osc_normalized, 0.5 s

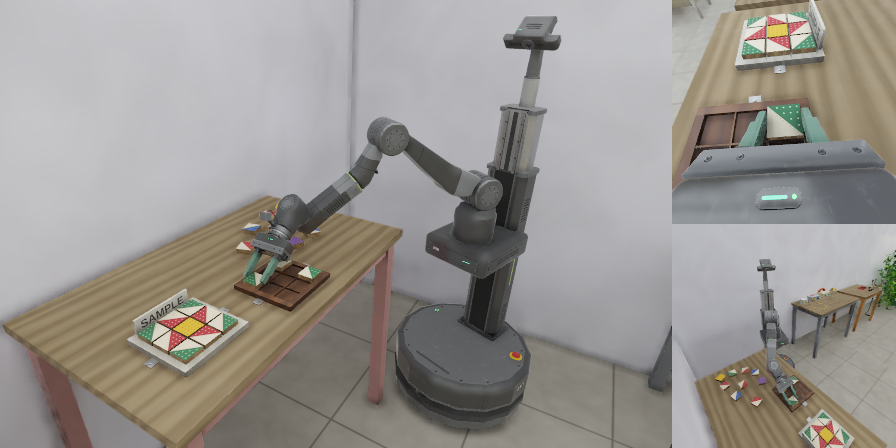R 876 -157 33, 77 26 -59, 31 -95 -1, 49. Base. Camera 1351 738 666, -59 -69 -43, -76 65 1

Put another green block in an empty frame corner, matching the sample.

[0.001, 0.001, -0.002, 0.000, 0.001, -0.006, -0.21, 0.000, 0.000, 0.000]
